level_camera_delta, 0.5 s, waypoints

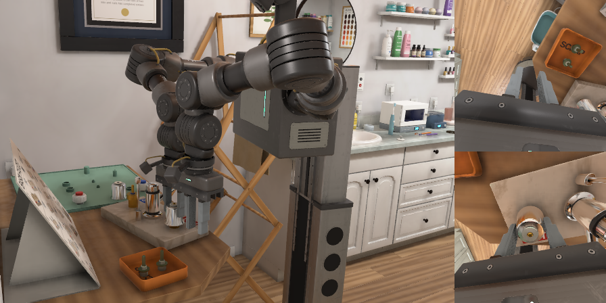R -132 468 1180, 0 100 0, -71 0 70, 47. L -52 389 897, 0 100 0, -71 0 71, 28. Base. Camera 550, 1 24 97, 100 -3 0

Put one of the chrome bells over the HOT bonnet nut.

R500511499500500500490 L500500500500500500501
